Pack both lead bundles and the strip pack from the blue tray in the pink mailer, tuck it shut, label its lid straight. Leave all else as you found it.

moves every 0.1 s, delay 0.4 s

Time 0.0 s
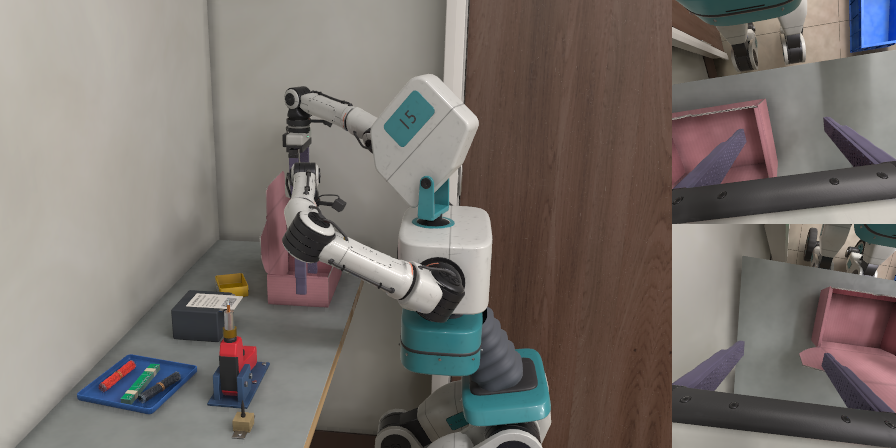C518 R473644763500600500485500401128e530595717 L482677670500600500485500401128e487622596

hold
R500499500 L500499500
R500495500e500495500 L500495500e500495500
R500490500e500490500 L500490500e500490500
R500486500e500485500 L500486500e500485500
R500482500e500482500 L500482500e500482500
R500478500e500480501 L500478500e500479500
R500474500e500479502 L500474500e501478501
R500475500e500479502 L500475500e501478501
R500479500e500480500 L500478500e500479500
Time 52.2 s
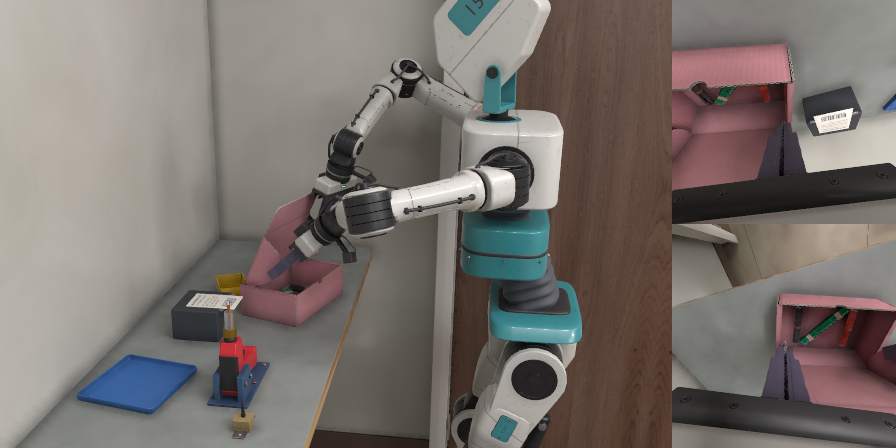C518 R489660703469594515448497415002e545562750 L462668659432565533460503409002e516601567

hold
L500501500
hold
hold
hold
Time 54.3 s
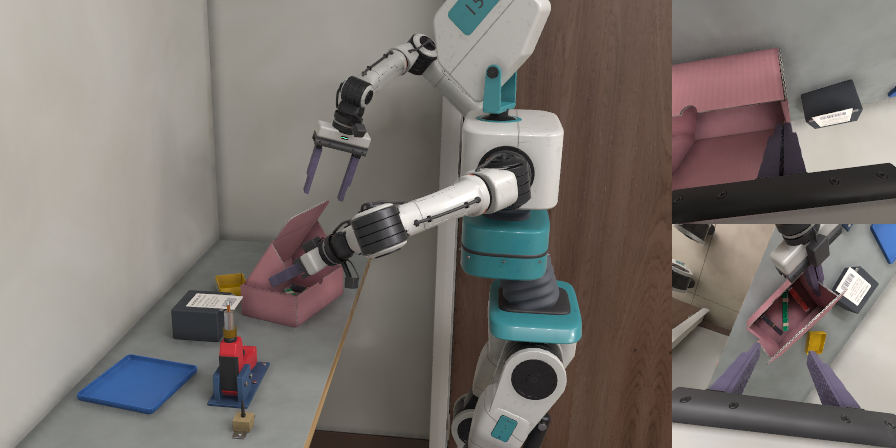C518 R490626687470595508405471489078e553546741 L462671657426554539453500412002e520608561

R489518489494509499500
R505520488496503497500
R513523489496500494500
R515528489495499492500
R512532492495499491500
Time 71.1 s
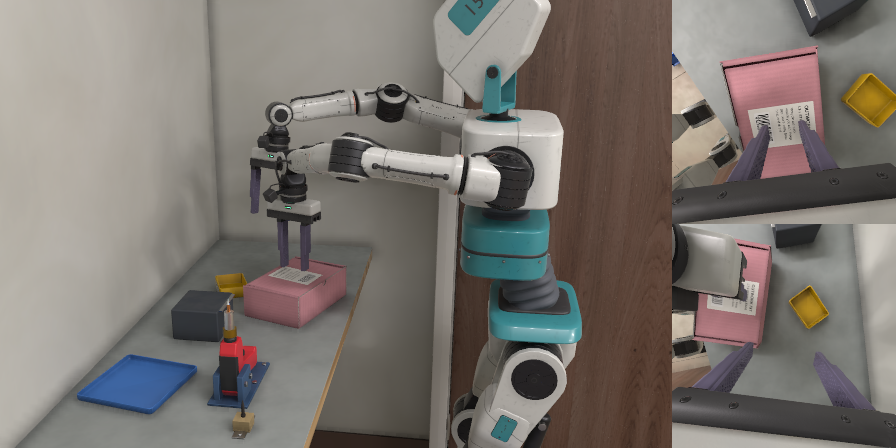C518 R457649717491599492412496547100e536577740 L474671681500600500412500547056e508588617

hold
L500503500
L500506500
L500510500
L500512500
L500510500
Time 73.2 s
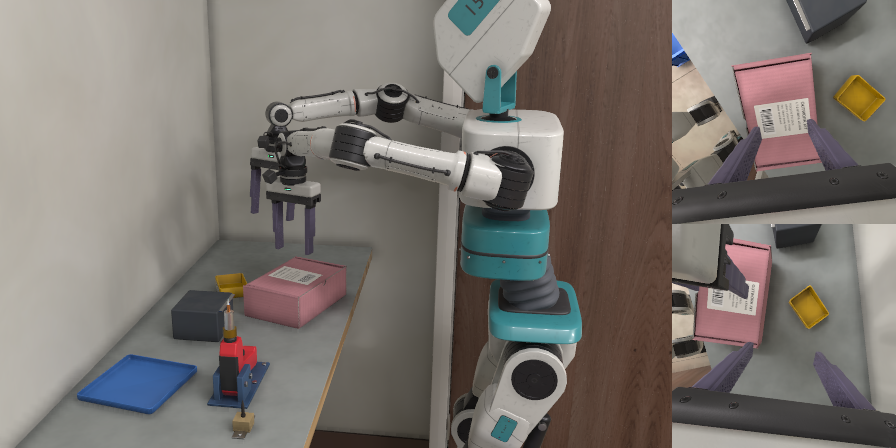C518 R457649717491599492412496547100e536577740 L474659681499600500412499547075e509581616

hold
hold
hold
hold
hold
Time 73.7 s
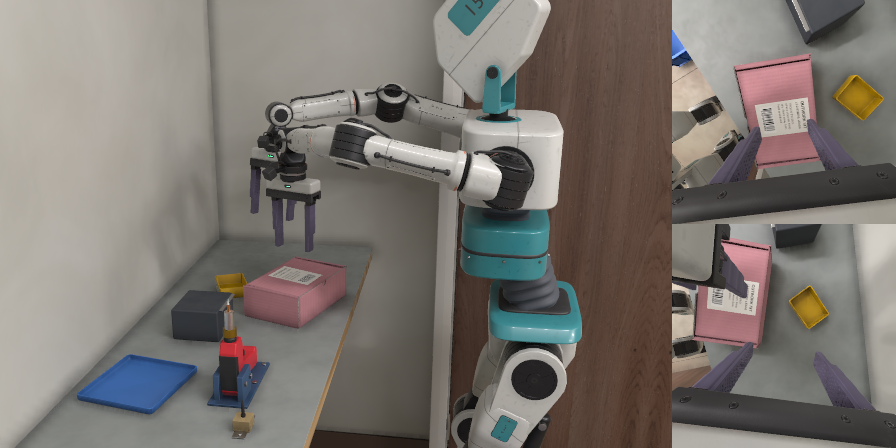C518 R457649717491599492412496547100e536577740 L474658681500600500412500547075e509581616

hold
hold
hold
hold
hold
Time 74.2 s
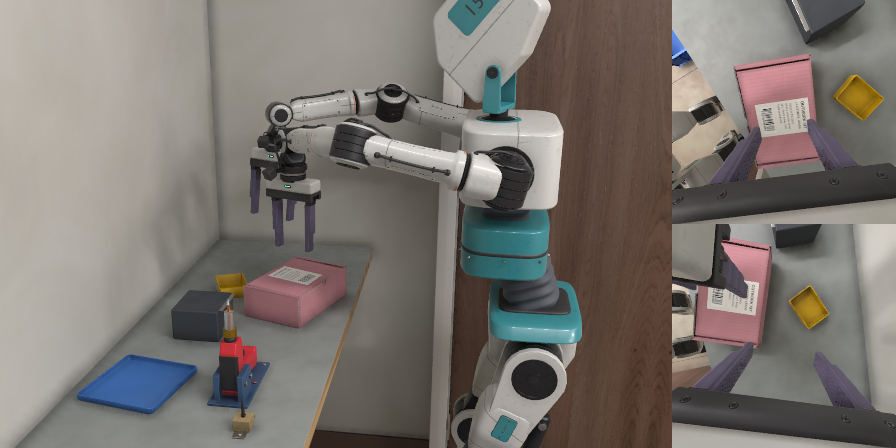C518 R457649717491599492412496547100e536577740 L474658681500600500412500547075e509581616

done
